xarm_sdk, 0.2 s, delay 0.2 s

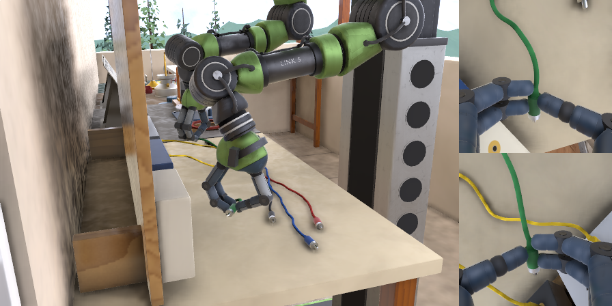R 359 -147 88, 17 13 -98, 69 69 21, 5, tips 0 -16 126, 12 5 129, -12 8 129. L 361 253 62, 13 -9 -99, -75 65 -16, 5, tips 0 10 126, 12 -10 130, -12 -12 131. Base. Camera 550 942 395, -25 -92 -30, -96 27 -3
right.set_servo_cartesian([359.5, -147.1, 88.2, 168.0, 1.6, 134.6])
right.set_gripper_position(34)
right.move_thumb(0.0, -15.8, 126.3)
right.move_index(11.5, 4.6, 129.3)
right.move_middle(-11.5, 8.1, 129.5)
left.set_servo_cartesian([360.5, 253.4, 62.4, -171.0, 0.7, -130.9])
left.set_gripper_position(31)
left.move_thumb(0.0, 10.4, 125.8)
left.move_index(11.5, -10.3, 130.4)
left.move_middle(-11.5, -12.3, 130.9)
base.move(0.0, 0.0, 0.0)

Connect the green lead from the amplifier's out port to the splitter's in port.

right.set_servo_cartesian([377.3, -91.1, 93.0, 164.5, 0.2, 152.3])
right.set_gripper_position(0)
right.move_thumb(0.0, -2.5, 118.5)
right.move_index(11.5, -6.9, 122.0)
right.move_middle(-11.5, -3.3, 122.4)
left.set_servo_cartesian([376.8, 195.6, 70.8, -165.5, 1.2, -152.3])
left.set_gripper_position(0)
left.move_thumb(0.0, -2.2, 117.2)
left.move_index(11.5, 2.1, 123.0)
left.move_middle(-11.5, 0.2, 123.8)
base.move(0.1, 0.1, 0.0)
